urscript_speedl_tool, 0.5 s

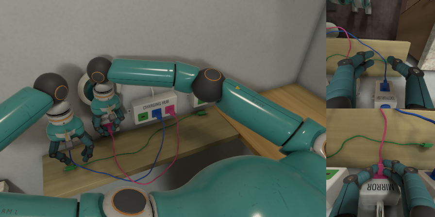R -189 551 595, -6 100 7, -88 -2 -47, 7, tips 0 -13 145, 12 13 146, -12 11 146. L -257 528 452, 0 100 0, -92 0 -39, 29, tips 0 24 145, 12 -23 147, -12 -22 147. Base. Camera 641, -1 62 79, 100 1 0

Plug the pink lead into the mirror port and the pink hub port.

speedl(in_tool([0.021, 0.002, -0.002, -0.01, 0.03, 0.00]), a=5) # right
rq_move(255) # right
set_thumb([0.000, 0.000, 0.000]) # right
set_index([0.000, 0.000, 0.000]) # right
set_middle([0.000, 0.000, 0.000]) # right
speedl(in_tool([0.000, 0.000, 0.000, 0.00, 0.00, 0.00]), a=5) # left
rq_move(196) # left
set_thumb([0.000, 0.000, 0.000]) # left
set_index([0.000, 0.000, 0.000]) # left
set_middle([0.000, 0.000, 0.000]) # left
set_base([0.001, 0.000, 0.000])
